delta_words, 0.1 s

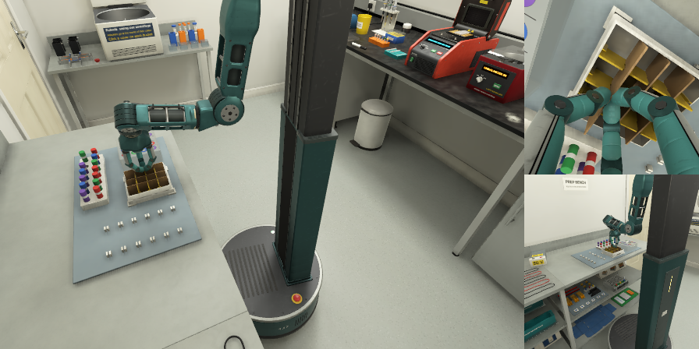R -392 635 772, -4 100 4, 43 5 -90, 0, tips 0 -9 153, 7 4 152, -6 4 152. Base. Camera 705, 0 65 76, 100 0 0

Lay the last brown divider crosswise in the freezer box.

R up 1t500499500i501500500m499500500 B500500500
